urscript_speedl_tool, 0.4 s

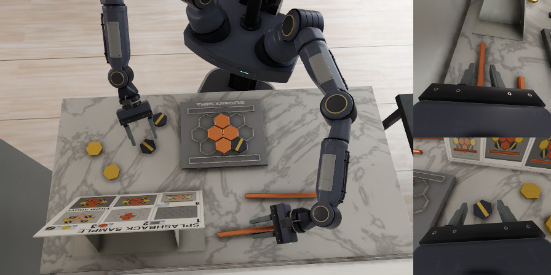R -207 1037 411, 27 64 -71, -93 0 -36, 67. L 160 1037 110, -78 62 -9, -12 0 99, 33. Base. Camera 1091, 1 93 37, 100 -1 0

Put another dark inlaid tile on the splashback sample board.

speedl(in_tool([-0.007, -0.001, 0.010, 0.00, 0.00, 0.00]), a=5) # right
rq_move(101) # right
speedl(in_tool([0.000, 0.000, 0.000, 0.00, 0.00, 0.00]), a=5) # left
rq_move(177) # left
set_base([0.000, 0.000, 0.000])
